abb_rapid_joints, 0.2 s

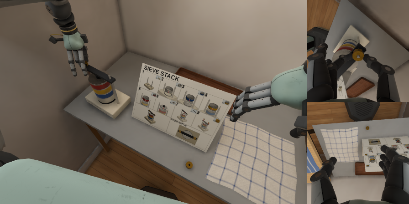R joints 153 45 -116 136 -74 44 102, 354 -196 394, 1 0 -100, 24 97 0, 112, tips 0 -65 145, 23 64 147, 0 64 147, -23 64 147. L joints 123 43 -141 69 -73 32 -56, 601 471 259, 0 -1 -100, 97 25 0, 22, tips 0 22 144, 23 -80 145, 0 -18 146, -23 -78 145. Torso joints 750. Base. Camera 127 19 689, 59 14 -80, 24 -97 0
T_ROB_R: MoveAbsJ [153.2,44.7,-116.0,135.8,-73.6,44.1,101.5], vmax, fine, tool0;
T_ROB_R: g_MoveTo 111.9;
T_ROB_R: Set_thumb [0.0,-65.2,144.8];
T_ROB_R: Set_index [23.0,63.6,147.2];
T_ROB_R: Set_middle [0.0,64.4,146.6];
T_ROB_R: Set_ring [-23.0,64.0,146.6];
T_ROB_L: MoveAbsJ [123.5,43.1,-141.5,68.9,-72.8,32.1,-55.5], vmax, fine, tool0;
T_ROB_L: g_MoveTo 22.4;
T_ROB_L: Set_thumb [0.0,21.6,144.3];
T_ROB_L: Set_index [23.0,-80.0,144.6];
T_ROB_L: Set_middle [0.0,-18.4,145.8];
T_ROB_L: Set_ring [-23.0,-78.0,145.1];
Set_torso [750.3];
Set_base [0.0,0.0,0.0];

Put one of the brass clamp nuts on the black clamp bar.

T_ROB_R: MoveAbsJ [153.2,44.7,-116.1,135.9,-73.6,44.0,101.5], vmax, fine, tool0;
T_ROB_R: g_MoveTo 112.3;
T_ROB_R: Set_thumb [0.0,-65.6,144.7];
T_ROB_R: Set_index [23.0,64.0,147.1];
T_ROB_R: Set_middle [0.0,64.3,146.6];
T_ROB_R: Set_ring [-23.0,64.1,146.5];
T_ROB_L: MoveAbsJ [123.8,43.3,-141.6,69.5,-72.9,31.9,-83.4], vmax, fine, tool0;
T_ROB_L: g_MoveTo 7.8;
T_ROB_L: Set_thumb [0.0,7.6,139.2];
T_ROB_L: Set_index [23.0,-79.6,144.8];
T_ROB_L: Set_middle [0.0,3.0,136.7];
T_ROB_L: Set_ring [-23.0,-77.7,145.3];
Set_base [0.2,0.1,0.0];
